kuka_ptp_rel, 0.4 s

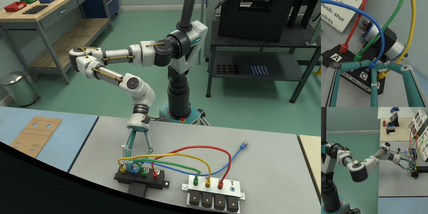R joints 87 120 -68 133 -143 68 -17, 453 -670 74, 57 -70 -42, -74 -66 11, 6, tips 0 -17 199, 1 3 195, -7 3 197. Torso joints 164. Base. Camera 814 -771 712, -58 42 -70, 65 76 -8

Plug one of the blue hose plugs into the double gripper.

PTP_REL {A1 -0.34, A2 -0.23, A3 -1.01, A4 -0.14, A5 -0.89, A6 -0.41, A7 0.87}
GRIP(34.4)
SET_index({index_x 1.3, index_y -0.1, index_z 0.5})
